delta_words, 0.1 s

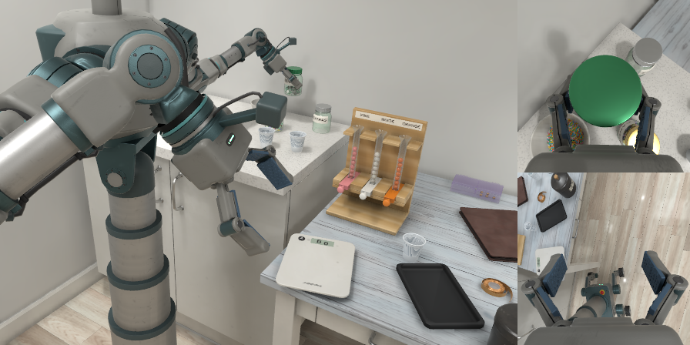R 29 276 457, 64 77 4, -28 28 -92, 96. L 155 431 1663, 72 69 10, 13 1 -99, 63. Base. Camera 698, 2 43 90, 100 -4 0

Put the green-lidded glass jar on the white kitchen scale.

R right 0 tipaway 0 L left 6 up 16 near 53 cw 5 close 9 B500500500
